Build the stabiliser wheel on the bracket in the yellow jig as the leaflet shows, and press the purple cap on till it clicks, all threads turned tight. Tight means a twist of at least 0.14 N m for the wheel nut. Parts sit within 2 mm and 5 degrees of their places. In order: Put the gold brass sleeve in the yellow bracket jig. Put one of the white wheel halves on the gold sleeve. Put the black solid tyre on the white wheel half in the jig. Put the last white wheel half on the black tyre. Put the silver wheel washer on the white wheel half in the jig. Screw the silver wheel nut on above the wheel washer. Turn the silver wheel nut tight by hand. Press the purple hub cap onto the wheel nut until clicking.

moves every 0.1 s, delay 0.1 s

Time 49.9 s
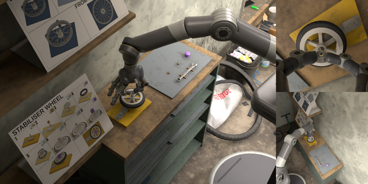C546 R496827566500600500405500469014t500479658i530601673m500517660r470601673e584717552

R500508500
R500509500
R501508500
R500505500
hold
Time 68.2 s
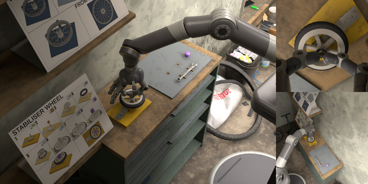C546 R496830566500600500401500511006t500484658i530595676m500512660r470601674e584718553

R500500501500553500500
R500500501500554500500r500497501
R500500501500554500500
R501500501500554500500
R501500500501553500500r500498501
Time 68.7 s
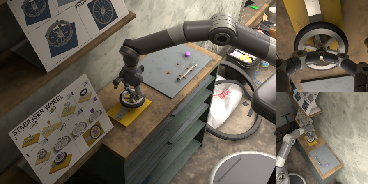C546 R496830567500600499459501591006t500484658i530595676m500512660r470596676e583719545

R501500500501553500500
R501500500500554500500
R501500500500554500500
R501501500500553500500
R501501500500554500500
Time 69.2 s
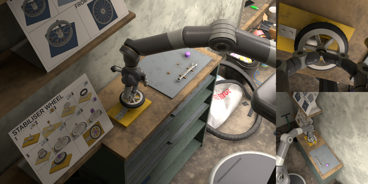C546 R496830567500600500558500582006t500484658i530595676m500512660r470595677e582721537

R500500500500554500500
R500500500500554500500
R500501500500554500500e497512482
R500500500500553499500
R500500500500548499500
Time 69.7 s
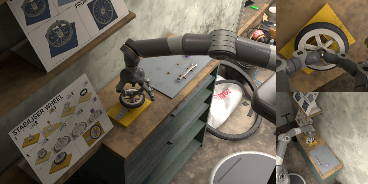C546 R496830566500600500600500491005t500484658i530595676m500512661r470595677e581727528

R500500500500528500500
R500500500501509500500
hold
R500500500500499500500
Rt500504497m500494497
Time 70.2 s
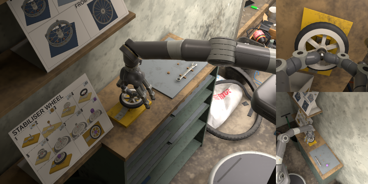C546 R496830566500600500590500457006t500484658i530595676m500513661r470595677e580728526

R500500500500499500500t500501499m500498499
R500500500500498500500t500499500m500501500
R500500500500496500500t500497500m500503500
R501500501500491500500t500496500m500504500
R501500501500472500500t500497500i500502499r500502499
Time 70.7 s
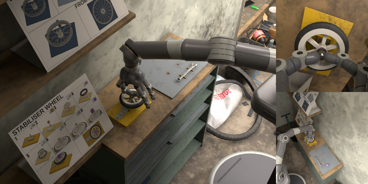C546 R496830566500600500592500460007t500483658i530595676m500514661r470595677e580728526

R500500501500454500500t500499500i500515492r500516491
R500500501500447500500i500517491r500517491
R500500501500446500500i500516490r500516490
R500499500499446500500i500515490r500515489
R500499500499446500500i500512491r500512490
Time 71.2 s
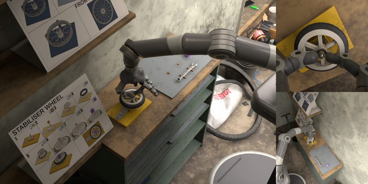C546 R496830567500600500588500548013t500481658i530613666m500517661r470613666e581723534

R500500501500447500500i500509493r500509493
R500500500500447500500
R499499500500447500500i500504496r500502498
R499499500500446500500i500502498
R500500500499446500500r500501499
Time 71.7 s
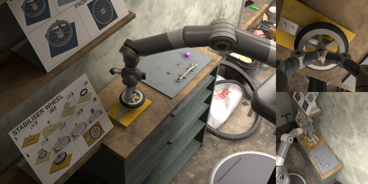C546 R496830567500600501503499600013t500481658i530623658m500517661r470623658e583720543

R500500500499447500500i500503497r500504496
R500500500500447500500
R499500500500446500500
R499500500500446500500r500503498
R500500500500447500500
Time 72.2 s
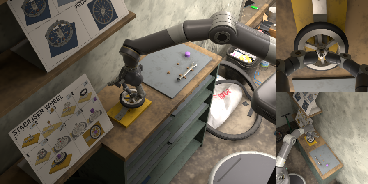C546 R496830567500600500415500553013t500481658i530622659m500517661r470622659e584719552

R501499499500447500500
R501499499500446500500
R500500500500446500500
R500501500500447500500
R501500500500448500500
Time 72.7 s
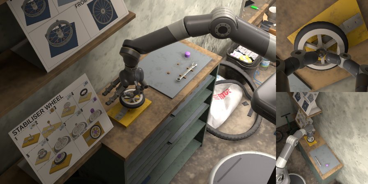C546 R496830566500600500411500454013t500481658i530622659m500517661r470625657e585719559

R501500499500449500500
R501500500500449500500
R501500500500449499500
R500499500500449500500
R500500500500449500500
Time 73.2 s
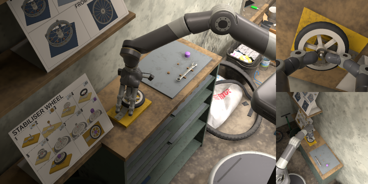C546 R496830566500600500490500400013t500481658i530622659m500517661r470625657e586720566

R501500501500449500500
R501500500500449500500
R501500500500449500500e503508520
R501501499500448500500e504515531
R500500502500463500500e503514525
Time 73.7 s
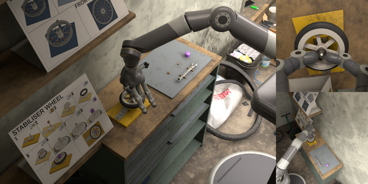C546 R496830566500600500578500438013t500481658i530622659m500517661r470625657e587724576

R500499501500485500500
hold
R500500499
hold
hold
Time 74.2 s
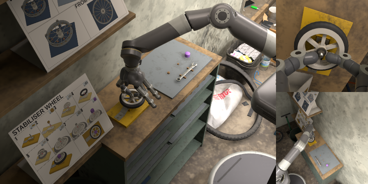C546 R496830566500600500591500458013t500481658i530622659m500517661r470625657e588726578

R500500500500501500500t500505500i500503497m500494500
R500500500500502500500
R500500500500504500500t500505499m500494499
R500499500500508500500t500500499i500503497m500498499
R500500500500523500500t500502498i500502498m500495497r500498502e499494490
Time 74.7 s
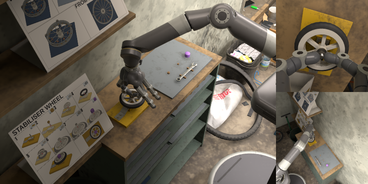C546 R496830566500600500588500453006t500484659i530621660m500513661r470625657e588725578

R500501499500540500500i500499501m500494497r500493506e497487476
R500500499500549500500t500504498i500496503m500493497r500493506e497486473
R499500500500551500500i500495504m500493496r500492506
R499500500500551500500t500505497i500493505m500492496r500492506
R500500501500551500500t500506497i500492506r500492506
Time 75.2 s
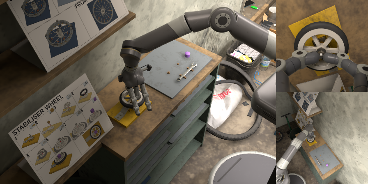C546 R496830566500600500536500407006t500483658i530617664m500512660r470617663e586721569

R500500501500551500500i500492505r500492505
R500500500500551500500i500492505r500492505
R500500500500551500500i500494504r500492505
R500500500500551500500i500493504r500492505
R500500501500552500500i500495503r500493504
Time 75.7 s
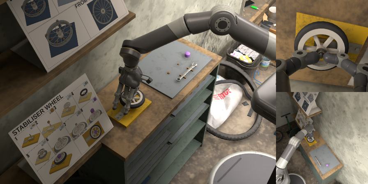C546 R496830566500600500434500425006t500483658i530605672m500512660r470604672e585719562

R500500501500552500500
R500500501500553500500
R500500501500554500500
R500500501501553500500
R500500500501553500500i500499500r500498500
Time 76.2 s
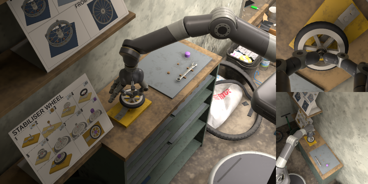C546 R496830566500600499400500507006t500483658i530601674m500512660r470599675e584719556

R500500500500554500500
R500500500500554500500t500505497i500499500r500498501
R500500500500553500500i500497501r500498501
R501500500500553500500
R501500500500554500500i500496501
